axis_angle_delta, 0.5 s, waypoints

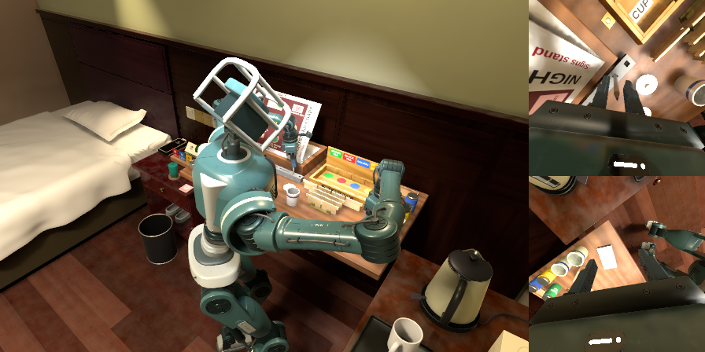R 454 -168 495, 0 0 -100, -94 -35 0, 74. L 360 418 377, 16 -6 -99, -35 -94 0, 25. Base. Camera -71 -865 1239, 18 80 -57, 98 -22 0

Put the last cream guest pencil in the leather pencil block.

left position: 0.1 -0.1 -0.1; rotation: -0.28 -0.96 0.03 0.1; gripper: 0.0
base: 0.0 0.0 0.0
